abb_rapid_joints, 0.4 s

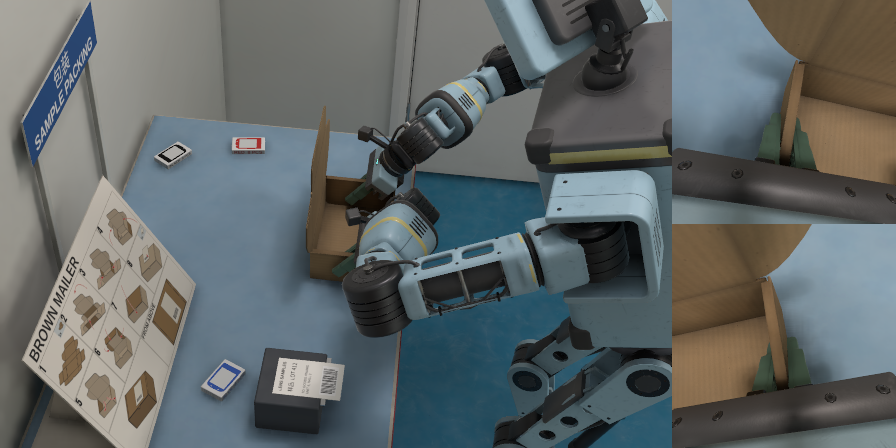R joints 68 37 -76 111 21 -72 65, 513 -125 29, 61 11 -79, 19 -98 1, 10. L joints 90 25 -105 113 26 -88 109, 474 92 38, 62 11 -78, 18 -98 0, 9. Torso joints 457. Base. Camera 122 1396 1435, 20 -70 -69, -95 -30 3
T_ROB_R: MoveAbsJ [68.4,36.9,-76.3,110.9,20.9,-71.5,65.2], vmax, fine, tool0;
T_ROB_R: g_MoveTo 9.7;
T_ROB_L: MoveAbsJ [90.3,24.7,-104.7,112.8,26.1,-88.4,108.9], vmax, fine, tool0;
T_ROB_L: g_MoveTo 9.4;
Set_torso [457.4];
Set_base [0.0,0.0,0.0];

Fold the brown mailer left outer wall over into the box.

T_ROB_R: MoveAbsJ [67.0,36.8,-77.2,108.7,17.6,-68.2,65.6], vmax, fine, tool0;
T_ROB_R: g_MoveTo 9.1;
T_ROB_L: MoveAbsJ [88.4,24.0,-105.7,109.4,22.9,-86.3,109.1], vmax, fine, tool0;
T_ROB_L: g_MoveTo 6.5;
Set_torso [455.9];
Set_base [0.1,-0.1,0.0];
